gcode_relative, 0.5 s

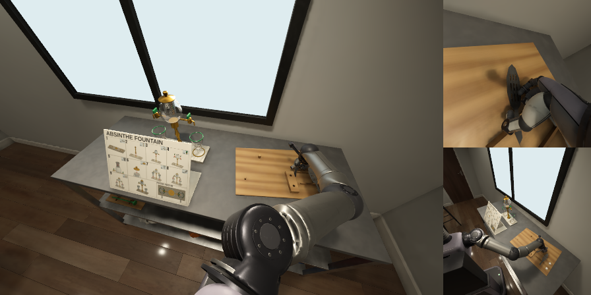R -34 -699 15, 31 11 -94, -62 -73 -29, 24, tips 13 14 91, 13 64 91, 5 37 62, -9 33 55. Base. Head -61 46. Camera 87 -74 683, 34 -61 -72, -88 -48 0

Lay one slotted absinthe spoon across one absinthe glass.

G91 G1 X-9.6 Y3.5 Z-0.2 A0.2 B-0.1 C19.3 S23.6
M100 (index) -0.8 1.1 0.4
